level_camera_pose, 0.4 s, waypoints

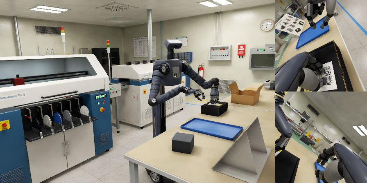R 565 423 1766, 46 73 -50, 52 -68 -52, 16, tips 15 31 124, 24 62 125, 6 62 125, -10 40 66, -22 39 60. L 696 489 1864, 0 100 -2, 39 1 92, 11, tips 15 -34 124, 21 -60 125, 4 -60 125, -12 -61 121, -28 -63 109. Base. Camera 1428, -1 19 98, 100 3 0
R641606692546573450552432448016t500500500i500500500m500500500r500500500l500500500 L674622716500600498539501592011t500500500i500500500m500500500r500500500l500500500 B500500500

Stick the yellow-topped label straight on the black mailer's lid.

R636604684546573450552432448017m500499500 L671624719500600500539500592015t501501500i500498501m500499501
